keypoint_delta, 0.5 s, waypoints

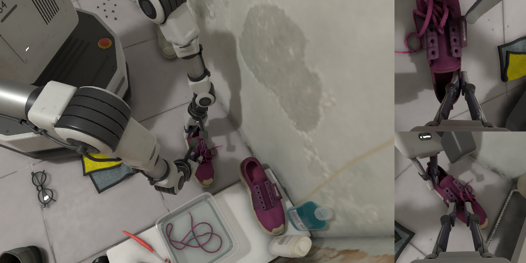R 40 842 266, 37 76 53, 88 -9 -47, 19. L 13 886 377, -22 94 -26, -95 -26 -17, 4. Camera 947, 5 91 40, 100 -5 0

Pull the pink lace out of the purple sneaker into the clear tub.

R469512506565468497539484469 L499502501505502500496499498
